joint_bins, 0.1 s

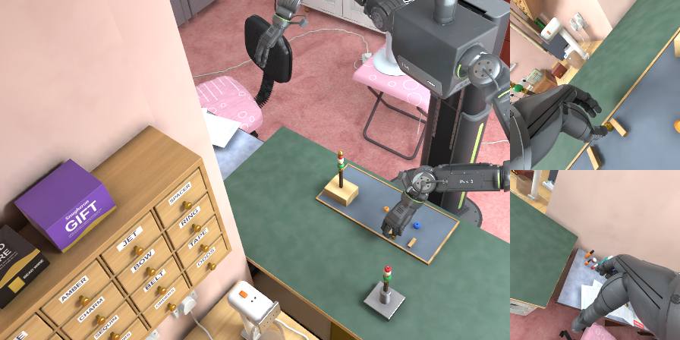R joints -1 108 13 121 89 -61 39, 456 -350 316, 0 0 -100, 100 0 0, 81, tips 13 -10 103, 18 89 104, 3 90 105, -11 90 102, -24 88 86. L joints 48 70 -70 117 35 -57 63, 487 295 54, 0 0 -100, -100 -5 0, 23, tips 13 -22 105, 20 -57 105, 5 -57 105, -8 -34 56, -18 -33 50. Torso joints 769. Base. Camera 1162 920 1433, -26 -60 -76, -83 53 -14

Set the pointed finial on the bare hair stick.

128 128 128 128 128 128 128 255 128 128 128 128 128 128 128 128 128 128 128 128 128 128 128 128 127 128 127 127 128 128 74 128 128 128 128 128 128 128 128 128 128 128 128 128 128 128 128 128 128 128
